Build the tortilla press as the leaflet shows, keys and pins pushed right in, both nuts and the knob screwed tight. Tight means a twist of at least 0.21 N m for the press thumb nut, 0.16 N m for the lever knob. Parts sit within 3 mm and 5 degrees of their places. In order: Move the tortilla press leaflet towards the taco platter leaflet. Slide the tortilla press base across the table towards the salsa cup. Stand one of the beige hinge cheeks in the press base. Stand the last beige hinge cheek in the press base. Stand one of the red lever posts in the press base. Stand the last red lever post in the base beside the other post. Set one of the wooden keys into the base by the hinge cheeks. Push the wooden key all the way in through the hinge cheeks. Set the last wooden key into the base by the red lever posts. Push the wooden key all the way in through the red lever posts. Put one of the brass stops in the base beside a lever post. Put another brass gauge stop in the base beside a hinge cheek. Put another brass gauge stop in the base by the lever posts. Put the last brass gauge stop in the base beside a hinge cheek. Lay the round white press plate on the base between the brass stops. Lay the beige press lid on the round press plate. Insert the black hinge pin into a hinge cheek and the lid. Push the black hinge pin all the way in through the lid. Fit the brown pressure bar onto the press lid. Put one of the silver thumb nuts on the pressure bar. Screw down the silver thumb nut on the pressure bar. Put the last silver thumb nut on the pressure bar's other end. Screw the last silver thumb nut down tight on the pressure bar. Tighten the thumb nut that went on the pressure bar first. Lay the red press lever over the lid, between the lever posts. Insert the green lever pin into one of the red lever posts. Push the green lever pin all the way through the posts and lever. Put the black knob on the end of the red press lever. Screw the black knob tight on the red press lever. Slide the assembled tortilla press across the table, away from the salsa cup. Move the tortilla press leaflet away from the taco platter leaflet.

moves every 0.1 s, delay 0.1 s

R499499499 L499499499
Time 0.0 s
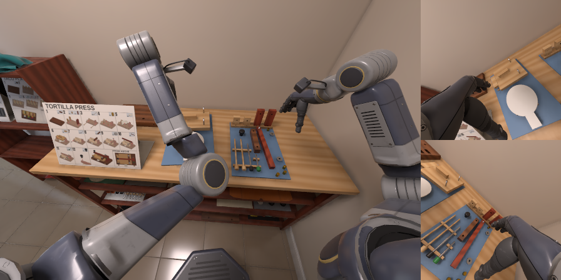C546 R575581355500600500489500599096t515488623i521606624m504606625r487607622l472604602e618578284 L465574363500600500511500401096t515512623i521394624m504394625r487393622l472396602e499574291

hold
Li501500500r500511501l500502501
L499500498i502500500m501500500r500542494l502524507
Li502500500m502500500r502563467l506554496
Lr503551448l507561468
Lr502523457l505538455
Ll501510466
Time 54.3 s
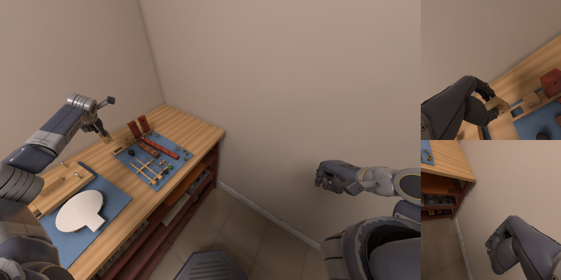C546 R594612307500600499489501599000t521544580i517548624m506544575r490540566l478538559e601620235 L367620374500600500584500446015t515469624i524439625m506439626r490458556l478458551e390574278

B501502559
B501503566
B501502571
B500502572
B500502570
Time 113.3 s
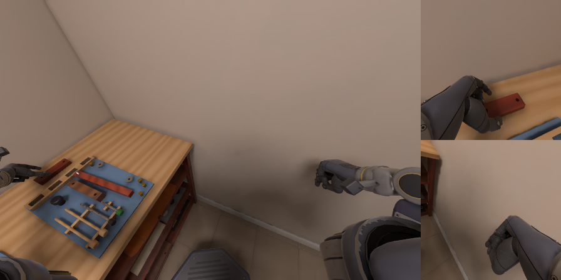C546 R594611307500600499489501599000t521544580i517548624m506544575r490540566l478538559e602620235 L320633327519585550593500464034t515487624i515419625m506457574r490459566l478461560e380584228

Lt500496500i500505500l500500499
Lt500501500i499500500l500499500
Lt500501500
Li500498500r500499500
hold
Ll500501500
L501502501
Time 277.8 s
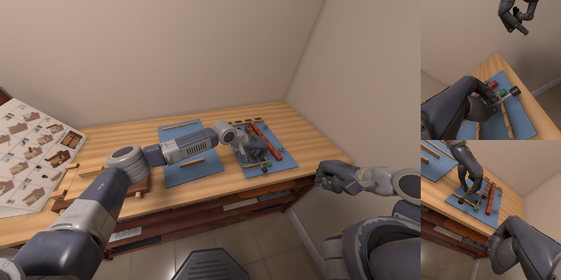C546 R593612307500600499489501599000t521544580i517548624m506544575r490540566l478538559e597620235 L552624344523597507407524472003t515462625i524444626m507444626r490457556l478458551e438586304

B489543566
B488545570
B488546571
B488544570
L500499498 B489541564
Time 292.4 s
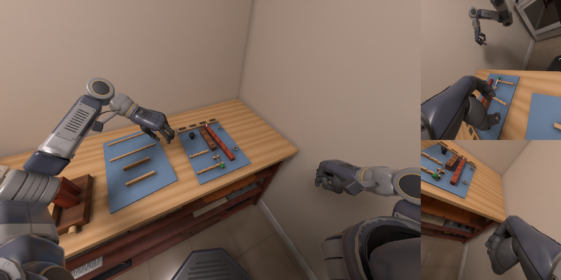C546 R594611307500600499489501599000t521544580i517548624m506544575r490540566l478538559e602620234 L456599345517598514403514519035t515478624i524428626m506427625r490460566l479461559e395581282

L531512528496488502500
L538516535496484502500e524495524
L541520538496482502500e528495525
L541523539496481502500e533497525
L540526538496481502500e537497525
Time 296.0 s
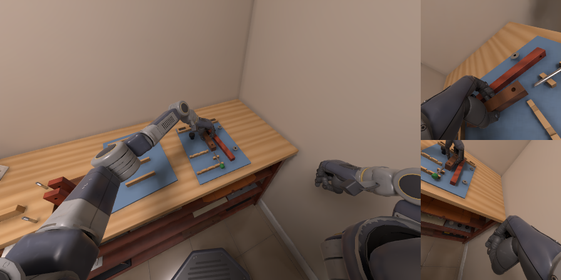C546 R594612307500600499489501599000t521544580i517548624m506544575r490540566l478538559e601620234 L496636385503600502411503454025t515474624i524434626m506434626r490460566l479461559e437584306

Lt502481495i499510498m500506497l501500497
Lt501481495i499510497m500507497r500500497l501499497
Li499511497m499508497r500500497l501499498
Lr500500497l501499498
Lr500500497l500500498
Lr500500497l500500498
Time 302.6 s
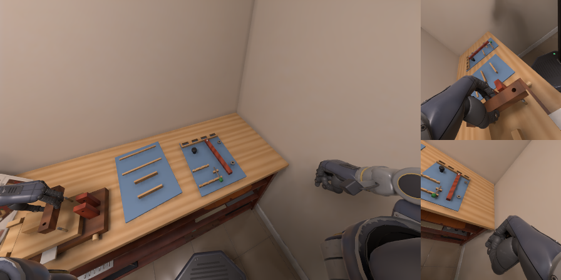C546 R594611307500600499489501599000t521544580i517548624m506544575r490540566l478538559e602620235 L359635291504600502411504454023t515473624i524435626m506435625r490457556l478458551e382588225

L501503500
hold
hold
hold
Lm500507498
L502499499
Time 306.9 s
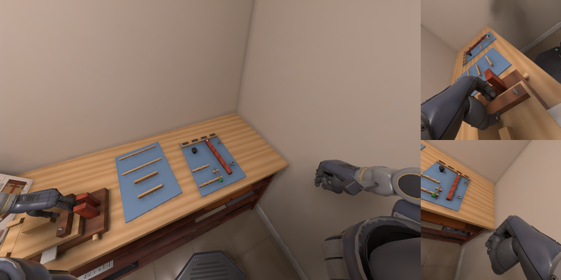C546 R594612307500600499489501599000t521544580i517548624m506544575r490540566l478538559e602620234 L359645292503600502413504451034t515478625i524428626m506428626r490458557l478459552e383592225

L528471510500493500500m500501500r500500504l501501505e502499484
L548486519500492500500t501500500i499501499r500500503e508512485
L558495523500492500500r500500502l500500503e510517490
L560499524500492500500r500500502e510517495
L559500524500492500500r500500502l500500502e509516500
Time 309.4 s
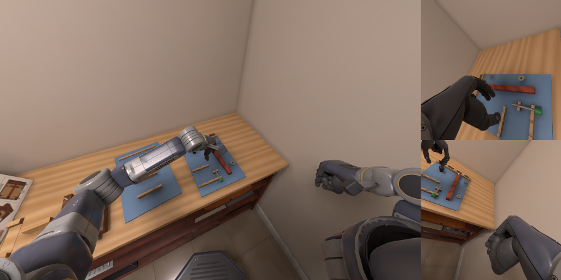C546 R594612307500600499489501599000t521544580i517548624m506544575r490540566l478538559e602620234 L507634358501600501467501405034t515478625i523429625m506429626r490460566l478461559e432597299

R499499499 L554507524500491500500e562484517
L547521521500490500500
L537536517501490500500
L522548510501490500500
L507553505501491500500
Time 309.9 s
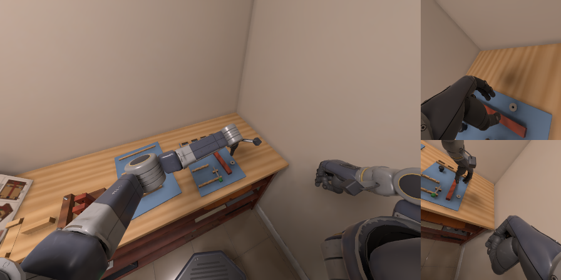C546 R594611307500600499489501599000t521544580i517548624m506544575r490540566l478538559e601620234 L533646369500600500484500401034t515478625i523429625m506429626r490460566l478461559e462594302

L499544502500494500500
L496530500500496500500
L496514500
hold
hold
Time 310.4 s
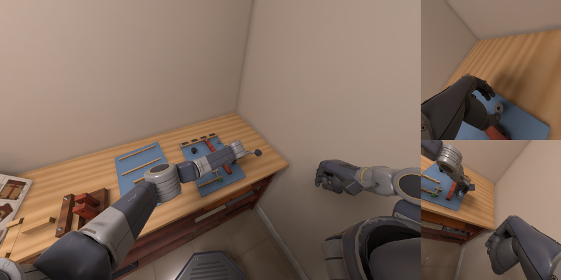C546 R594611307500600499489501599000t521544580i517548624m506544575r490540566l478538559e601620234 L534663370500600500492500400034t515478625i523429625m506429626r490460566l478461559e468598299

L498500499
L498501499
L497508498
L496514497
L497516497e504502497
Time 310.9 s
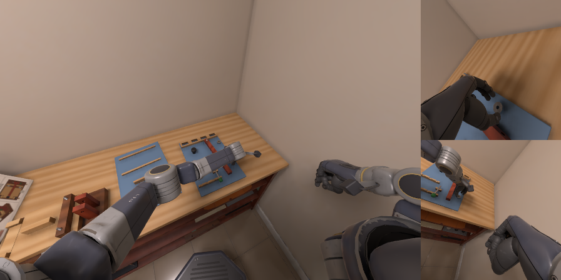C546 R594611307500600499489501599000t521544580i517548624m506544575r490540566l478538559e601620234 L533667370500600500492500400034t515478625i523429625m506429626r490460566l478461559e468599298

L499514498e506500498
L499508499
hold
hold
L499499498t500495500i500503500m500505499
Li500504500m500506499
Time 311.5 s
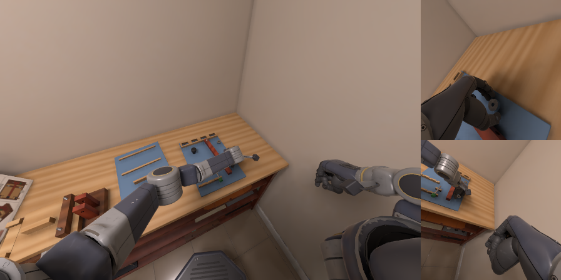C546 R594611307500600499489501599000t521544580i517548624m506544575r490540566l478538559e601620234 L533671370500600500492500400034t515478625i523429625m506429626r490460566l478461559e469599298

Lt500495500i500504500m500506500
Lt500495500i500504500m500504500
Li500504500
Lt500494499i500502500m500503499
Lt501480493i499508497m499510496r500499498l501500498
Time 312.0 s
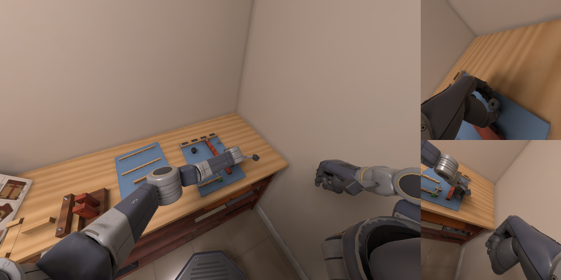C546 R594611307500600499489501599000t521544580i517548624m506544575r490540566l478538559e601620234 L533671370500600500492500400023t515473625i523434625m506435625r490460566l478461559e469599298

Lt503468487i498514495m499515493r500500497
Lt503472489m499514494r500500497l501500497
L499499499t503475490m500514494r500500497
Lt502476491r500500497l500500498
Lt502477492m500513495r500500497l500500498
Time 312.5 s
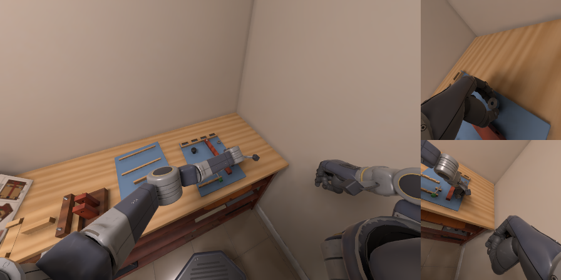C546 R594611307500600499489501599000t521544580i517548624m506544575r490540566l478538559e601620234 L533671370500600500492500400018t516469624i524434625m506437625r490460562l479460556e469599297

Lt501479492i498513496m500512495r500500497l500500498
Lt501480493i499511497m500511496l500499498
Lt501483494i499510497m500509496r500499497l500499498
L498499499t501484495i499509498m500509497l500499498
Lt501485496m500508497l500499498
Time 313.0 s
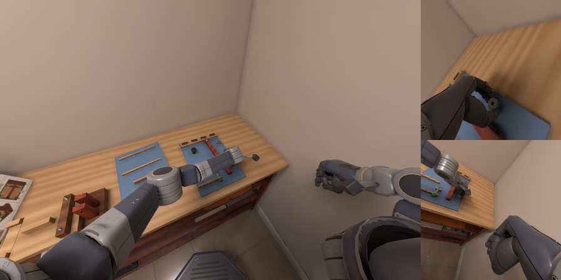C546 R594611307500600499489501599000t521544580i517548624m506544575r490540566l478538559e601620234 L533671370500600500492500400019t516470624i524435625m506437625r490460558l479459553e469599297

L498499498i498508498r499499499
Lt501485496l500499499
Lt501486496i498507498m500507497r500499499
Lt501488496i499506498m500506497r500498499
L499493499t501489497m500506498
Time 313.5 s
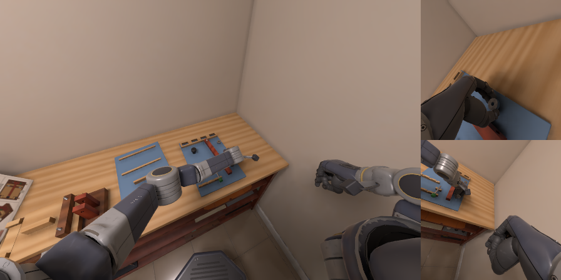C546 R594611307500600499489501599000t521544580i517548624m506544575r490540566l478538559e601620234 L533671370500600500492500400019t515470624i524435625m506437625r490458556l478458551e468600298

L498482498m500505498
L492472497500498500500t501484495i498508498m500507497
L483464494500495500500t501482495m500508497
L475458491500493499500i498509498
L470452489500492500500e467492508
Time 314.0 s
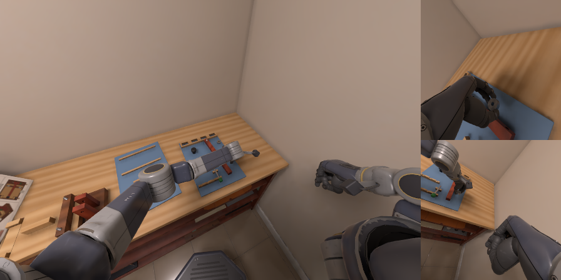C546 R594611307500600499489501599000t521544580i517548624m506544575r490540566l478538559e601620234 L528658368500600500497500400019t515470624i523435625m506437625r490457556l478458551e457599300

L466449488500491500500
L465449487500491500500t502485495i499508497
L462453486499490500500t502486496m500507497
L457457485499490501500t501487497i499507498e471491502
L451465483499490501500t501486496e467494498
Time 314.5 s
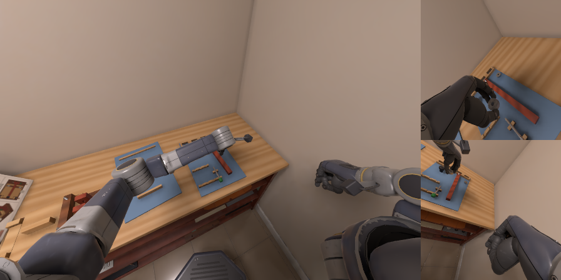C546 R594612307500600499489501599000t521544580i517548624m506544575r490540566l478538559e601620234 L512634362501600501512501401019t515470624i524435625m506437625r490457556l478458551e444596302

L446476481499490500500t501484495i499508498m499508497e464501492
L443486479499490500500m499507497e461507486
L441494479499490501500t501485496e461510481
L440498479499490501500e461511476
L440500479499491500500e461511471
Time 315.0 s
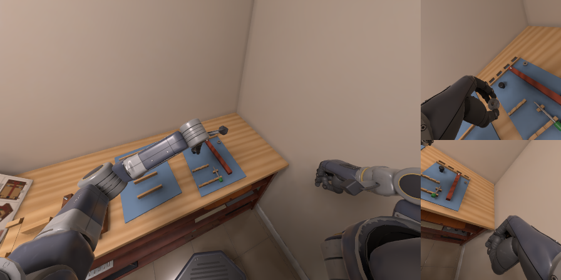C546 R594611307500600499489501599000t521544580i517548624m506544575r490540566l478538559e602620234 L480622350500600501532501405019t515470624i524435625m506437625r490457556l478458551e419599292

L441500479499491500500e463511468
L441500479500491500500e466511465
L441500479500491501500e468510462
L440500479499491501500t501487496i498507498m500506498e471508460
L441500479499491500500e474507457
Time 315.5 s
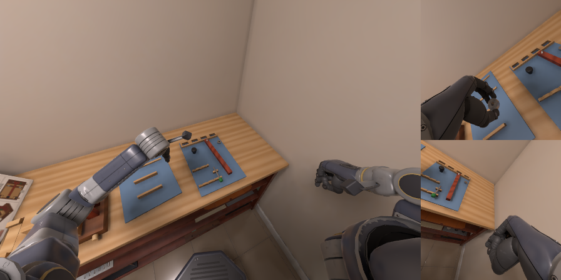C546 R594611307500600499489501599000t521544580i517548624m506544575r490540566l478538559e602620234 L448622339500600501548501412019t515470624i524435625m506437625r490457556l478458551e401605272

L442500479500491500500e478506456
L442500479500490500500t501486496e482505456
L442499479499490500500t502484495i499508497m500507497e486504456
L442499479499491500500e490503457
L442500479500491501500i499509498e493502458
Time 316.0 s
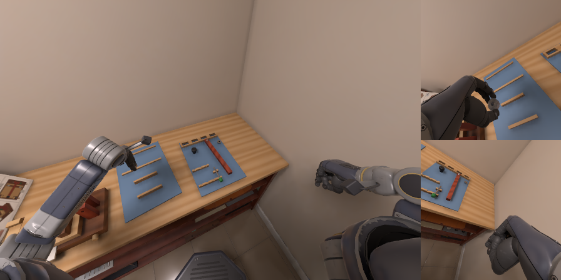C546 R594611307500600499489501599000t521544580i517548624m506544575r490540566l478538559e602620234 L416622327501600500563500422019t516470624i523435625m506437625r490457556l478458551e392608246

L441500480500491501500t501481494i499510498m500509497e496501461
L442501480500491500500t501479493i498511497m500510496e499500465
L443504479500491500500t501480493m500509496e501502467
L443509479500490501500t501482495i498510497m500508497e504503471
L444515480500490501500t501484495i499509497e506504474
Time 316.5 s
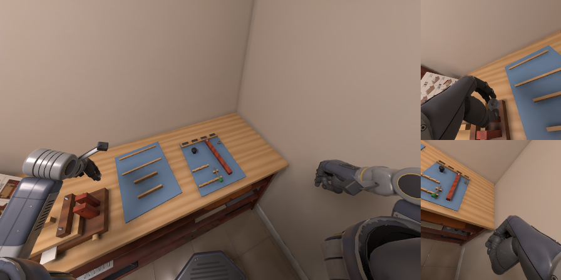C546 R594611307500600499489501599000t521544580i517548624m506544575r490540566l478538559e602620235 L385624316500600500575500434019t515470624i523435625m506437625r490457556l478458551e393609227

L446521481500491500500m500507497e508505478
L450526482500491500500t501485496i499508498e509507482
L454528483501491501500t501486496i498507498m501506498e509507487
L462525486501493501500e507505491
L473518490500495501500t501487496
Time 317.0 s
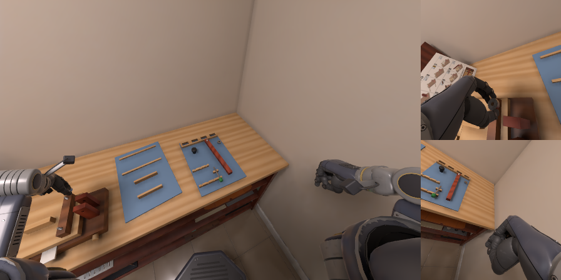C546 R594611307500600499489501599000t521544580i517548624m506544575r490540566l478538559e602620235 L357637305500600500585500448019t515471624i523435625m506437625r490457556l478458551e397611218

L484510494500497501500
L494503497i499507498
hold
Lt502485496i499508498
hold
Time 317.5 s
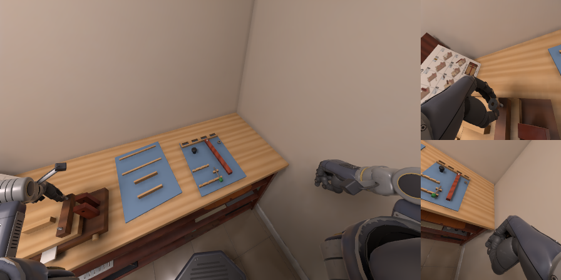C546 R594611307500600499489501599000t521544580i517548624m506544575r490540566l478538559e602620235 L351641303500600500587500451020t515471624i523435625m507437625r490457556l478458551e398612218

hold
hold
L502499499
hold
Lt501486496
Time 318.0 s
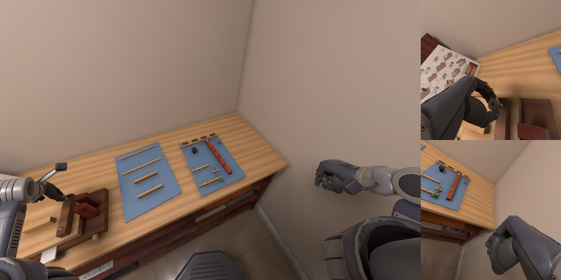C546 R594611307500600499489501599000t521544580i517548624m506544575r490540566l478538559e602620235 L351641304500600500587500451019t516471624i524435625m507437625r490457556l478458551e398612218

hold
hold
L500500502
L501501504
hold
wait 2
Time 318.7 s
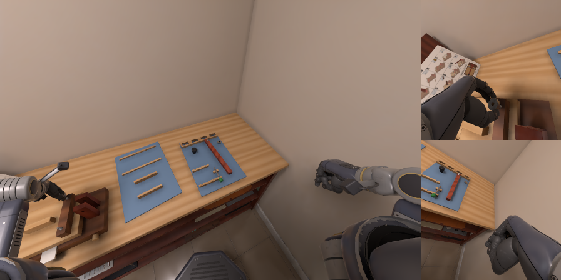C546 R594611307500600499489501599000t521544580i517548624m506544575r490540566l478538559e602620235 L351642305500600500587500451019t516471624i524435625m507437625r490457556l478458551e398612219

L500503499
L500506499
L501506499
L501505499
hold
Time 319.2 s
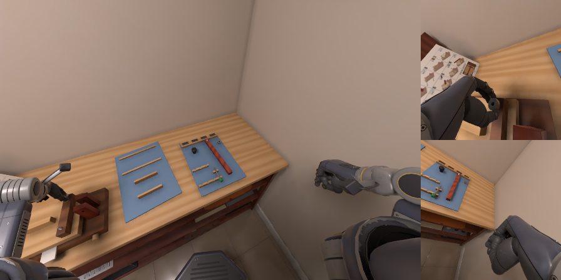C546 R594611307500600499489501599000t521544580i517548624m506544575r490540566l478538559e602620235 L352645305500600500587500451019t516471624i524435625m507437625r490457556l478458551e399613219

hold
hold
L500503499
L500505499
L500504499
hold
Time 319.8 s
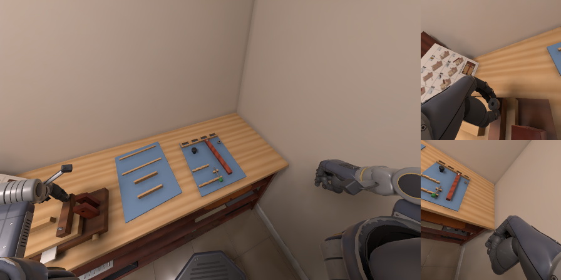C546 R594611307500600499489501599000t521544580i517548624m506544575r490540566l478538559e602620235 L351646305500600500587500451019t516471624i524435625m507437625r490457556l478458551e399614219

L501500499
Lt502487497i499507498
L501500499501503499500t502488497m499506498
L501500500500521499500t502489497i499506498m499505498e497492487
L501499501500540500500t501491498i499505499m500504499
